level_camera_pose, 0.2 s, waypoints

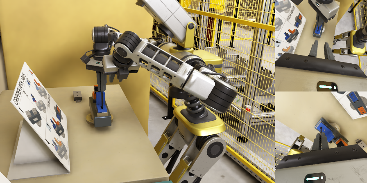R -129 426 1147, 0 100 0, -92 0 40, 4. L -65 339 1011, -20 71 67, 96 0 29, 22. Base. Camera 611, 1 36 93, 100 -3 0
R468606537500600500408500540004 L484585503480571567596500529022 B500500500

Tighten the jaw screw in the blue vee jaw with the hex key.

R468607537500600500408500540000 L484585503479571567595500530022
